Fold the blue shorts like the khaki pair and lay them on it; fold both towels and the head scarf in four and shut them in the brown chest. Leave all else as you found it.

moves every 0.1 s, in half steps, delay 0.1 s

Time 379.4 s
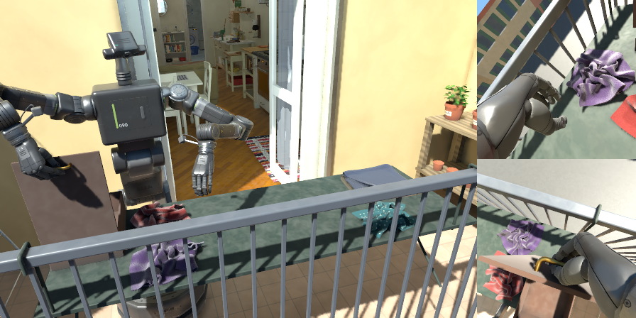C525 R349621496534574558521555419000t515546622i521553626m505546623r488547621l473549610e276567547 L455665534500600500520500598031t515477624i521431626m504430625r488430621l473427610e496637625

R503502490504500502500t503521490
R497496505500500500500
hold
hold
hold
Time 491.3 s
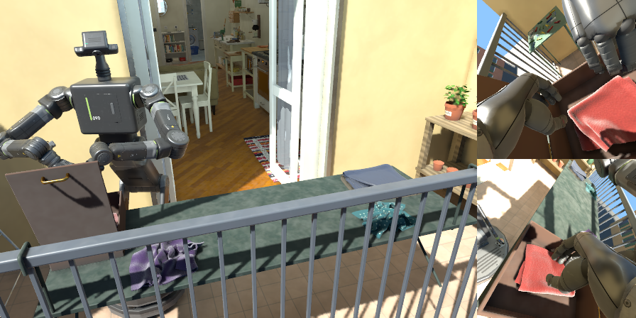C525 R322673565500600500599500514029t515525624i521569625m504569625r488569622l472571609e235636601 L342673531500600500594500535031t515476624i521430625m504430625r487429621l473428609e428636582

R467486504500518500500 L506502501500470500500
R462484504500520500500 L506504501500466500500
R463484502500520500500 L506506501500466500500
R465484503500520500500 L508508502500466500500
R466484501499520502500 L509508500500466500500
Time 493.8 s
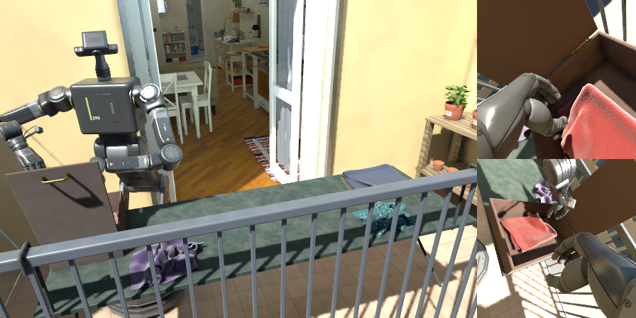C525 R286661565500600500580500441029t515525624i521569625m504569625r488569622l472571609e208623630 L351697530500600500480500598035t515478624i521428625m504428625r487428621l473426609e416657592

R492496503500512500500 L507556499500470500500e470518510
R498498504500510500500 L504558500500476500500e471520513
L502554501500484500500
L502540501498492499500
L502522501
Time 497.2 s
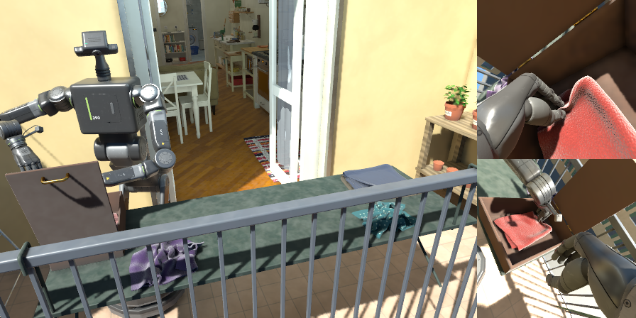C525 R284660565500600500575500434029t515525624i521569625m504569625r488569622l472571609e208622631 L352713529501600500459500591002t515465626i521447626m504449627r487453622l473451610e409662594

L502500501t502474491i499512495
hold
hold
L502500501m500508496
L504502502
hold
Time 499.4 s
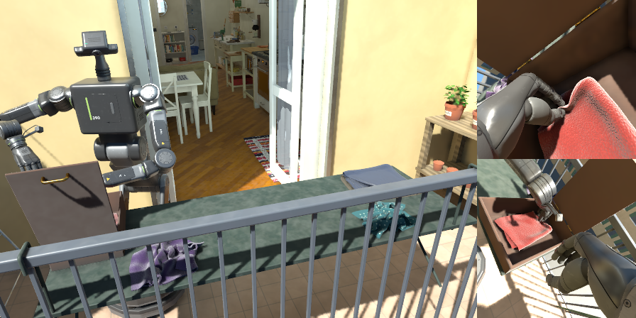C525 R284660565500600500575500434029t515525624i521569625m504569625r488569622l472571609e208622631 L353713528501600500459500591000t515463626i523446626m503449627r487453622l473451610e409661594

L505494489500502500500
L507496490500506500500
L507498490499508502500
L507498490499510502500
L505498489499512502500
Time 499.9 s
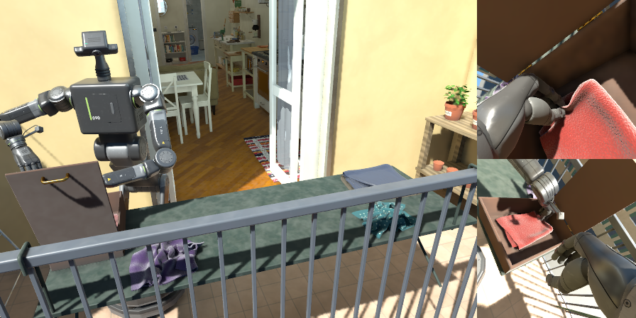C525 R284660565500600500575500434029t515525624i521569625m504569625r488569622l472571609e208622631 L354713525500600500464500593000t515463626i523446626m503449627r487453622l473451610e411660593

L505498489500512500500
L505498489500514500500
L507498490500514500500
L507500490499512502500
hold
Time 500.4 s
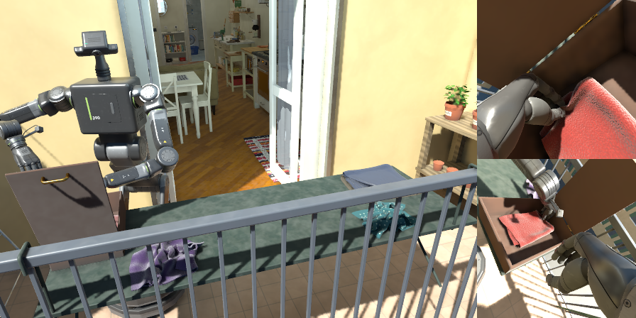C525 R284660565500600500575500434029t515525624i521569625m504569625r488569622l472571609e208622631 L355713522500600500474500597000t516463626i523446626m503449627r487453622l473451610e413659593

hold
L502498501
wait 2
L502496501t501479493i497511496m501506497r500499500l499499500
Lt500491496i498502498m500497498r500492500l498493500
L501494503t500505498i499491499m500491498r500484500l498484500
L501494503t500510499m500491498r500483500l500482500
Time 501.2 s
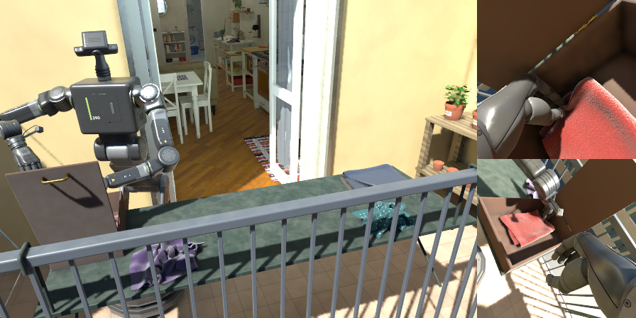C525 R284660565500600500575500434029t515525624i521569625m504569625r488569622l472571609e208622631 L355712522500600500475500597003t515463625i521444626m504445626r487446622l471444610e414659593

L501494503t500512499i500488499m501487499r501489500
L503494504m501491500r501494500
L503492504t500503500i499496500m500492501
Lm500494501r500498500
Li500501500
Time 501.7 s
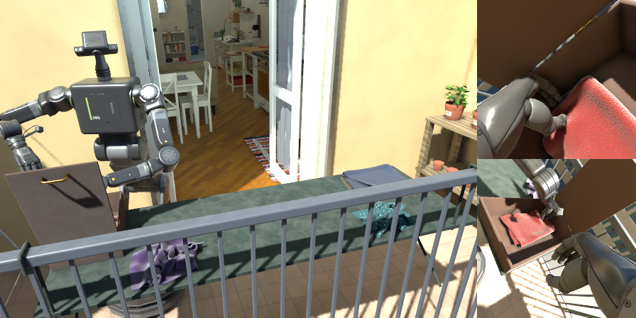C525 R284660565500600500575500434029t515525624i521569625m504569625r488569622l472571609e208622631 L355711523499600500475500597025t515474624i521433625m504434625r488433622l472431610e414659593

Lm500496501
hold
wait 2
L502486501500502500500m500499500
L502470501500504500500e510486489
L501452503500506500500m499500500
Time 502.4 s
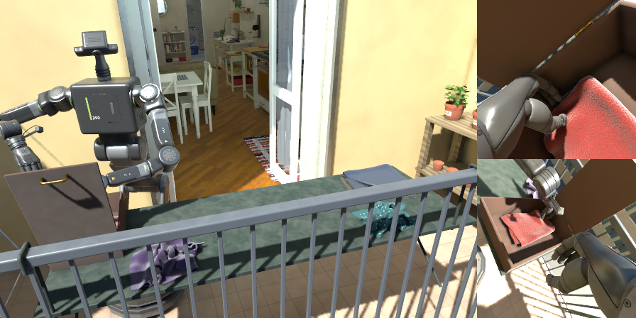C525 R284660565500600500575500434029t515525624i521569625m504569625r488569622l472571609e208622631 L355709522500600500476500597026t515473624i521434625m504431626r488433622l472431610e415658592

L501442503500508500500m500501500
L500436504500512500500m500501500
L502436505500516500500m500502500
L504436511500522500500
L507438517501528498500
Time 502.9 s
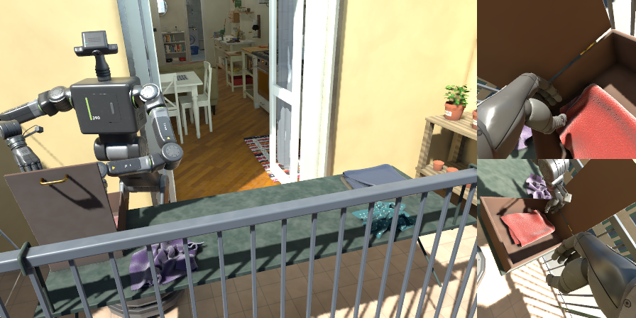C525 R284660565500600500575500434029t515525624i521569625m504569625r488569622l472571609e208622631 L355694523500600500488500599025t515473624i521434625m504433626r488433622l472431610e420653589

L511440523500530500500
L516440526500530500500e547468499
L520444532502528501500
L521448535502528501500
L522452538502528501500
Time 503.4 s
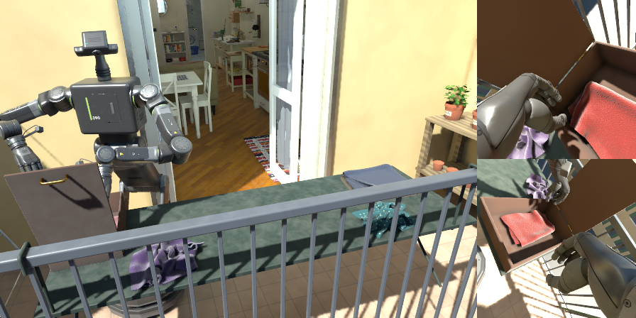C525 R285660565500600500575500434029t515525624i521569625m504569625r488569622l472571609e208622631 L359680530500600500512500599025t515473624i521434625m504433626r488433622l472431610e431646590

L522454540500528500500
L525456544500526500500
L525458544500524500500
L522468538502520501500
L515476528502514501500
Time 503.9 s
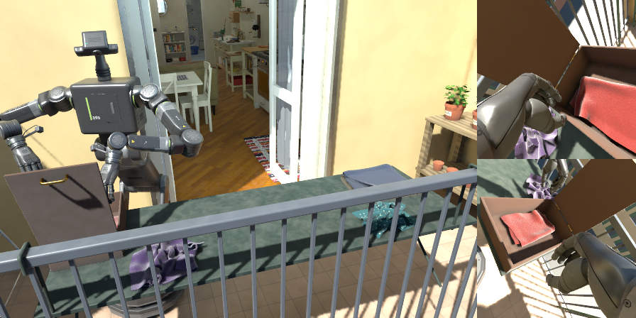C525 R285660565500600500575500434029t515525624i521569625m504569625r488569622l472571609e208622631 L364670540500600500533500594025t515473624i521434625m504433626r488433622l472431610e443640595

L508488515
L504494506500502500500
hold
hold
B500502500
B499508500
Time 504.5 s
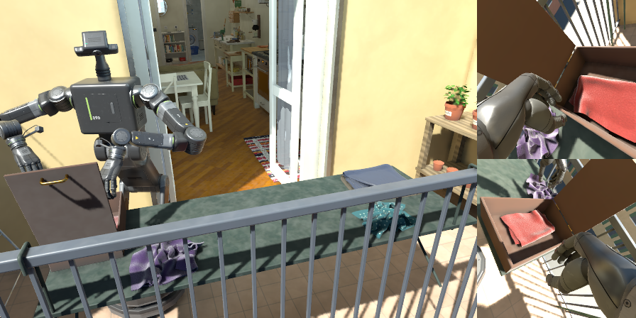C525 R285660565500600500575500434029t515525624i521569625m504569625r488569622l472571609e208622631 L365669541500600500536500593025t515473624i521434625m504433626r488433622l472431610e445639596

B498517501
B498526502
R510496503 L511500501 B497535502
B496543502
B495550503
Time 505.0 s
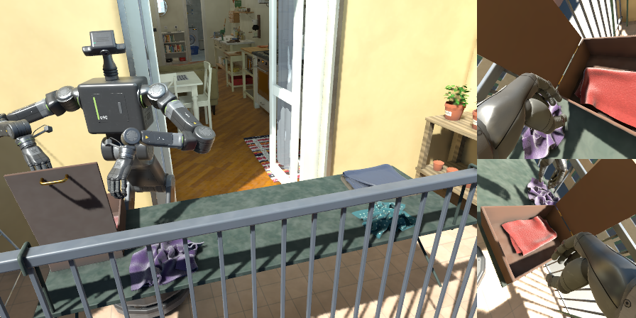C525 R299660565500600500576500435029t515525624i521569625m504569625r488569622l472571609e223622630 L380669541500600500536500593025t515473624i521434625m504433626r488433622l472431610e460639597

B495556504
B494561504
B494565504
B493568504
B493570504
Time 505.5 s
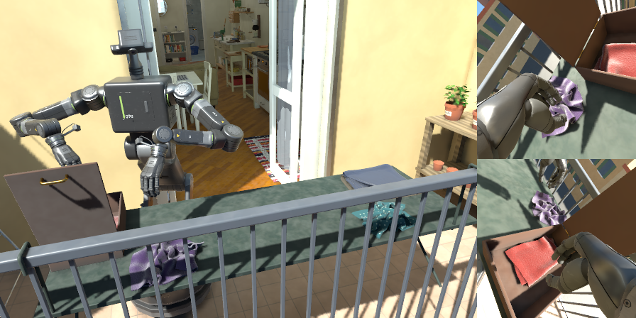C525 R332660565500600500577500436029t515525624i521569625m504569625r488569622l472571609e255622629 L413669542500600500534500594025t515473624i521434625m504433626r488433622l472431610e492639598

B493570504
B494569504
B494566504
B494563504
B495558504
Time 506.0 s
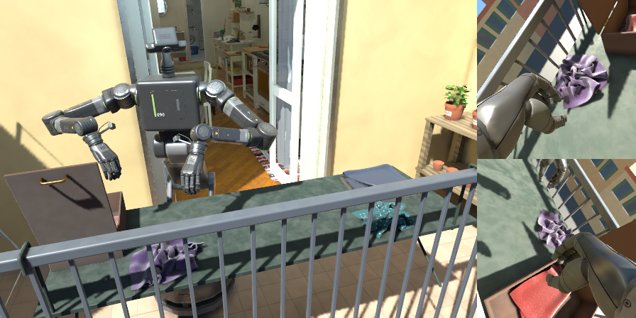C525 R369660565500600500577500437029t515525624i521569625m504569625r488569622l472571609e290622629 L451669544500600500533500594025t515473624i521434625m504433626r488433622l472431610e528639601

B495552503
B496545503
R495500502500500500500 B496538502
B497529502
B498521501
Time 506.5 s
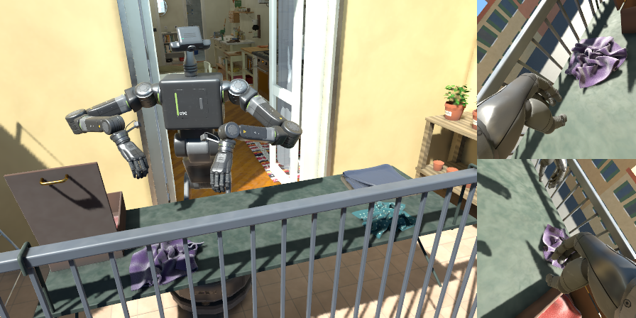C525 R393660566499600500578500438029t515525624i521569625m504569625r488569622l472571609e313622628 L475669545500600500532500595025t515473624i521434625m504433626r488433622l472431610e551639603

B499512501
R496500500
hold
hold
hold
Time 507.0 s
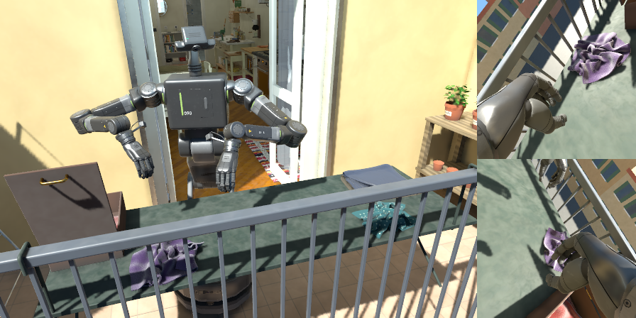C525 R395660566500600500578500438029t515525624i521569625m504569625r488569622l472571609e316622628 L477669545500600500532500595025t515473624i521434625m504433626r488433622l472431610e554639603

hold
hold
L497502496500506500500t500505500i500495500m500495500r500495500l501494500
L488504492500514500500t500510500i500489500m500489500r500489500l501489500
L479510485500524500500t500511500i500488500m500489500r500489500l500488500
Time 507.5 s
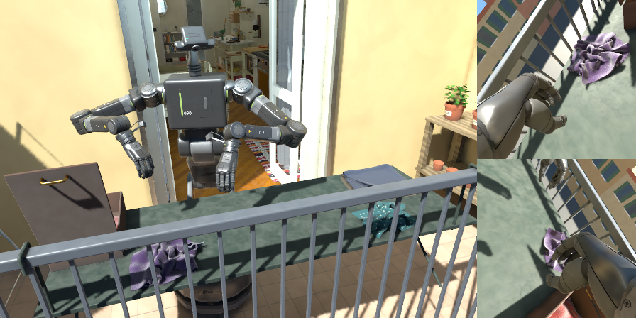C525 R396660566500600500578500438029t515525624i521569625m504569625r488569622l472571609e316622628 L476670544500600500536500593033t515477624i521429625m504429626r488428622l473426610e554639603

L472514479500530500500i500492500
L472518475499532502500r500497500
L472518475499534502500
L473522478499534502500
L472524479500534500500
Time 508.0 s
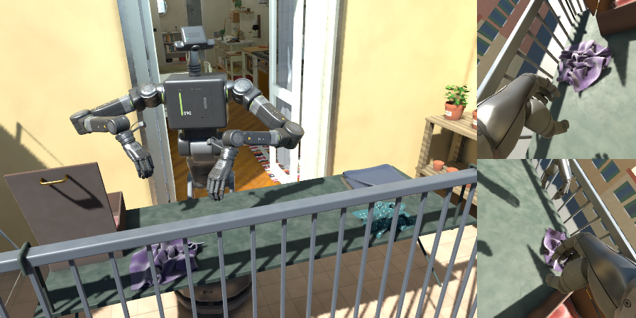C525 R395660566500600500578500438029t515525624i521569625m504569625r488569622l472571609e316622628 L469674539500600500560500580048t515485624i521421625m504422626r488421622l472418610e550640599

L472526479500534500500
L473524478497534501500
L471528477497534501500
L472530479500532500500
L472530479500532500500
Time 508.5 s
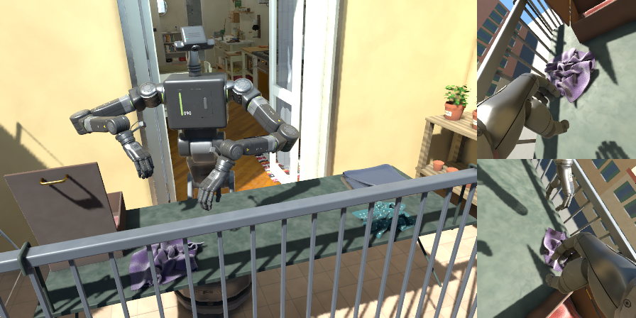C525 R395660566500600500578500438029t515525624i521569625m504569625r488569622l472571609e316622628 L462682533500600500580500560048t515485624i521421625m504422626r488421622l472418610e543641594

L473530478499534502500
L474532480499534502500
L474534480500534500500
L472534479498534499500
L471534477498534499500
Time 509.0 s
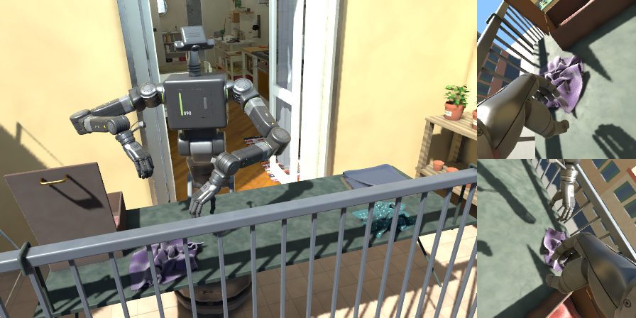C525 R395660566500600500578500438029t515525624i521569625m504569625r488569622l472571609e316622628 L455690527500600501594500534048t515485624i521421625m504422626r488421622l472418610e532642589

L470536476498534499500
L470540476500534500500
L470544479499534502500
L476548481497532501500
L483560489497526501500
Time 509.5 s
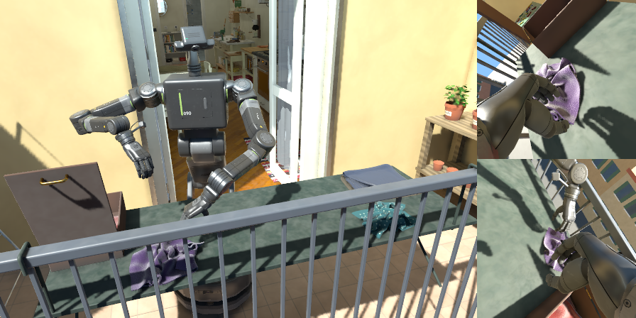C525 R395660566500600500578500438029t515525624i521569625m504569625r488569622l472571609e316622628 L447701521500600500600500506048t515485624i521421625m504422626r488421622l472418610e513642583

L489570495498518499500
L496568500500510500500
L499552502
L504528502
L504510502
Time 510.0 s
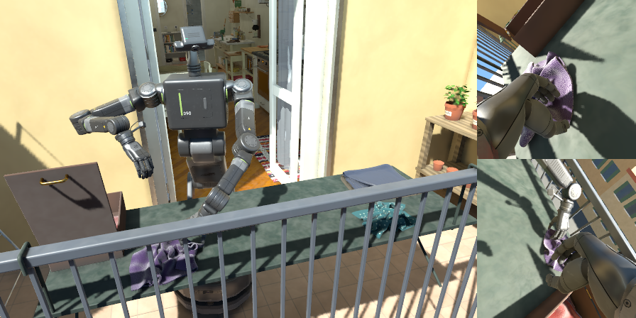C525 R395660566500600500578500438029t515525624i521569625m504569625r488569622l472571609e316622628 L445715521500600500600500497048t515485624i521421625m504422626r488421622l472418610e500644583

hold
hold
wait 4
L502500501
L502502501
L501504503
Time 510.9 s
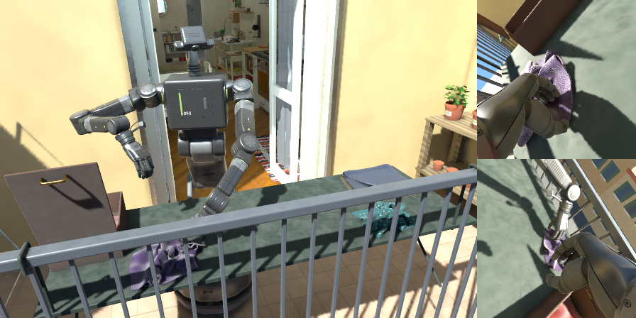C525 R395660566500600500578500438029t515525624i521569625m504569625r488569622l472571609e316622628 L446716520500600500600500497048t515485624i521421625m504422626r488421622l472418610e499644583

L501504503
L501506503
L502506501
L502504501
L502504501
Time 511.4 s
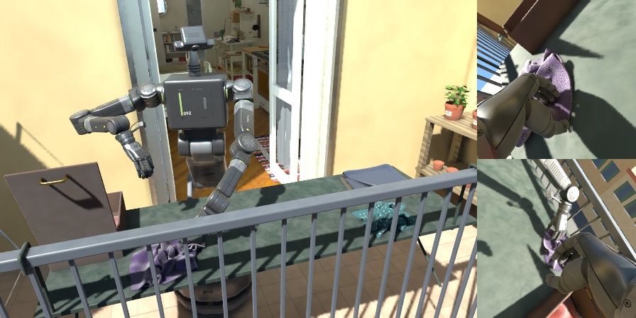C525 R395660566500600500578500438029t515525624i521569625m504569625r488569622l472571609e316622628 L446718520500600500600500497048t515485624i521421625m504422626r488421622l472418610e498644583

L501504503
L501506503
L503506504
L502506501
Lm501499500
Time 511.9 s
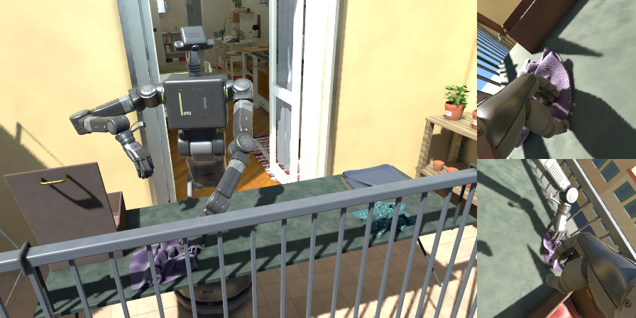C525 R395660566500600500578500438029t515525624i521569625m504569625r488569622l472571609e316622628 L445719520499600500600501497048t515485624i521421625m504422625r488421622l472418610e496643583

L503504504r500499500
hold
Lm500498500
hold
Lr499498500
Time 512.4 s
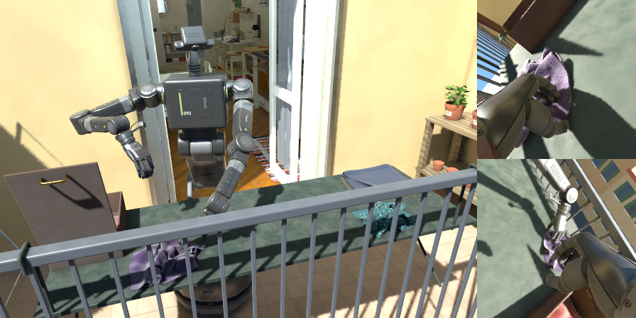C525 R395660566500600500578500438029t515525624i521569625m504569625r488569622l472571609e316622628 L445719520499600500600501497048t515485624i521421625m504422625r488421621l472418610e496643583

Lt500495500i500505500m500504501r500504500l500503500
L503504504r500505500
Lt500495500
Lt500496500i500505500m500505500r500505500l501503500
Lt500496500i500505500m500505500r500504500l501503500
L507506504t500496500r500504500l500503500
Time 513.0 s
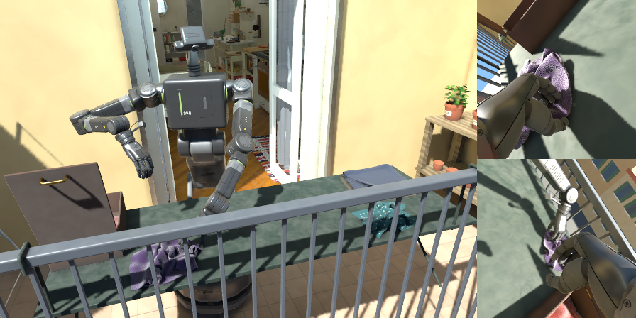C525 R395660566500600500578500438029t515525624i521569625m504569625r488569622l472571609e316622628 L445719520499600500600501497036t515479625i521428625m504428625r488427621l473423610e495643583

Lt500496500i500505500m500504500r500504500l500503500
Lt500496500i500505500m500504501r500504500l500503500
Lt500496500i500505500m500504501r500504500l500503500
Lt500495500i500505500m500504501r500504500l500504500
Lt500495500i500505500m500504500r500504501l500504500
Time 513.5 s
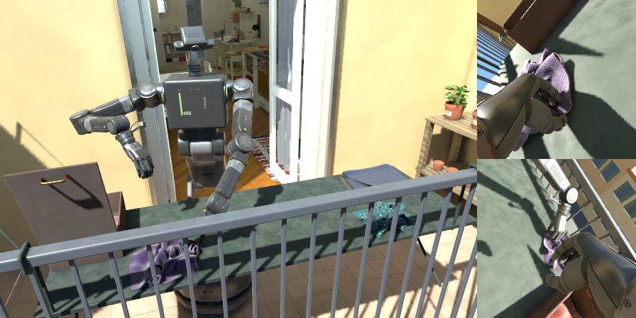C525 R395660566500600500578500438029t515525624i521569625m504569625r488569622l472571609e316622628 L445719520499600500600501497024t515473625i521434626m504435625r488433621l472428610e495643583

Lt500495500i500505500m500504501r500504501l500504500
Lt500495500i500506500m500504501r500504500l500505500
Lt500495500i500506500m500504501r500505500l500505500
Lt500495500i500507500m500505500r500505500l500506499
Lt500494499i500507499m500505500r500505500l500506499
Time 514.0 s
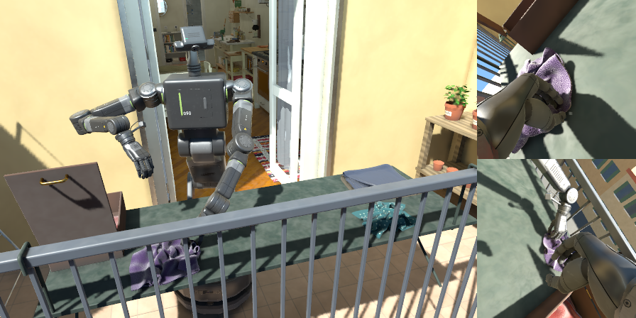C525 R395660566500600500578500438029t515525624i521569625m504569625r488569622l472571609e316622628 L445719520499600500600501497011t515468625i522440626m504442625r488439622l472435610e495643583

Lt500493499i499508499m500505500r500505500l500506500
Lt500493499i499508499m500504500r500505500l500505500
Lt501497499i499507499m500504500r500504500l500505500
Lt501498499i500508498m500505500r500505500l500506500
Li500503499r500505500
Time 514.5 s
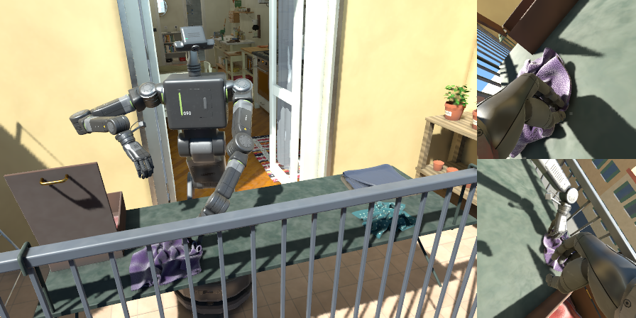C525 R395660566500600500578500438029t515525624i521569625m504569625r488569622l472571609e316622628 L445719520499600500600501497006t514468625i521447626m504447625r488446621l472444609e495643583

Lm500505500r500505500l501505500
Lt501489497i499504498m500500499r500506500l501506500
Lt502479494i499510496m500502498r500504500
Lt503470489i499515494m500504497
L504504504t504470488i499514494m501506497
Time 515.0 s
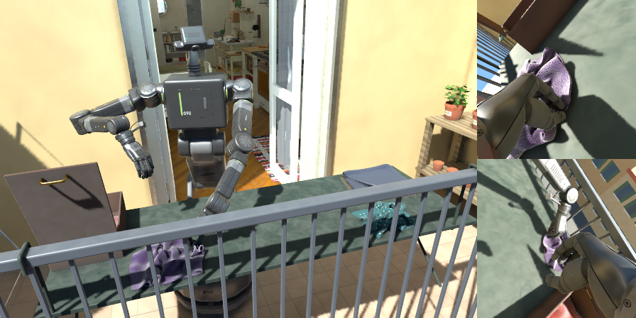C525 R395660566500600500578500438029t515525624i521569625m504569625r488569622l472571609e316622628 L445719520499600500600501497000t514465625i521453624m504448625r488452622l473451609e495643583

L504504504i498511495m501507497
L504506504i497507497
hold
Li499509496
Lm500508497
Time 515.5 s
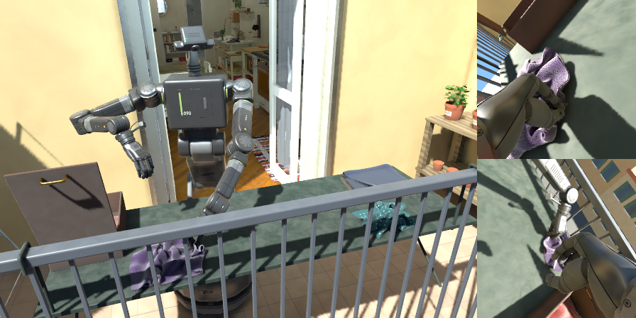C525 R395660566500600500578500438029t515525624i521569625m504569625r488569622l472571609e316622628 L445719520499600499600501497000t515462624i523455624m504447625r488453622l473451609e495643583

hold
Li497509496m501509497
Lt503475490
Lt503475489
Li498510495
L506506505t503474489i498511495m500510496
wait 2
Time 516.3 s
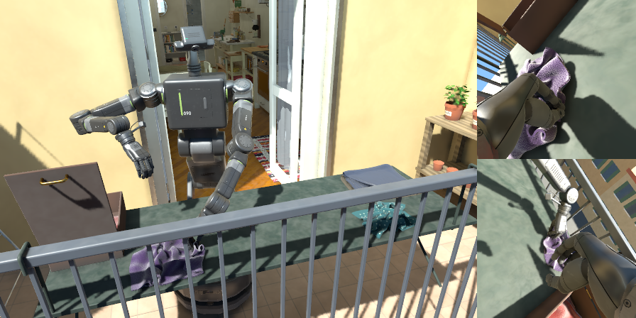C525 R395660566500600500578500438029t515525624i521569625m504569625r488569622l472571609e316622628 L445719520499600499600501497000t515462624i522455624m504447626r488453622l473451609e495643583

hold
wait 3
L506504505
hold
L504506504
hold
